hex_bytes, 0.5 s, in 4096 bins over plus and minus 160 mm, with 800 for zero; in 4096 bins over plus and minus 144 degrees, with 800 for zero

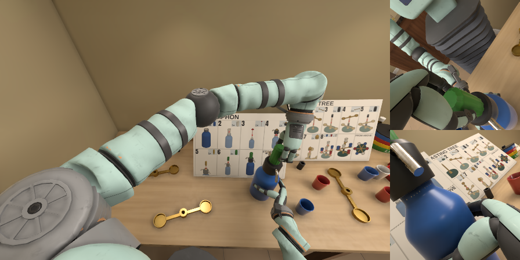R 254 555 313, -46 23 86, 88 1 48, 76, tips 14 -5 104, 19 84 104, 5 84 106. L 260 383 310, 4 98 18, 23 -19 95, 22, tips 22 -21 104, 15 -60 105, 2 -52 104. Base. Head 34 38. Camera 645, -2 66 75, 100 4 0

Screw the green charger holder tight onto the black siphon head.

8008008008008008003D78008008008008008008008008007F88038017FF8077D5A938839C18A97EF6A58727ED799821800800800800800
